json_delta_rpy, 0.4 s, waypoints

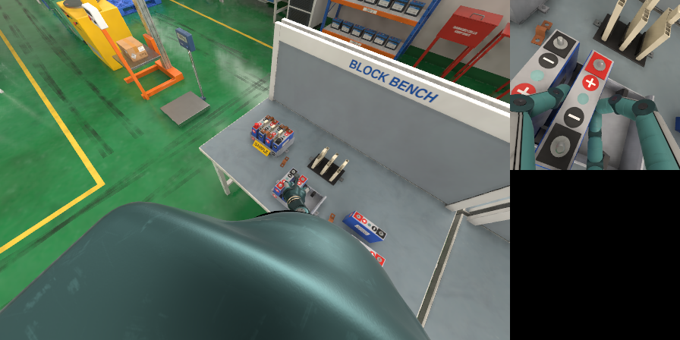R 472 30 94, 69 -5 -72, -16 -98 -9, 26, tips 0 -45 152, 8 5 144, -9 5 144. Base. Camera 86 36 869, 41 27 -87, 55 -84 0

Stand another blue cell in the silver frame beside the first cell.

{"arm": {"position": {"x": -0.4, "y": 1.0, "z": -0.1}, "rotation": {"roll": 0.5, "pitch": -0.1, "yaw": -0.2}, "thumb": {"thumb_x": 0.0, "thumb_y": -1.2, "thumb_z": 0.0}, "index": {"index_x": 1.0, "index_y": 1.0, "index_z": 0.0}, "middle": {"middle_x": -1.0, "middle_y": 0.0, "middle_z": 0.0}}}
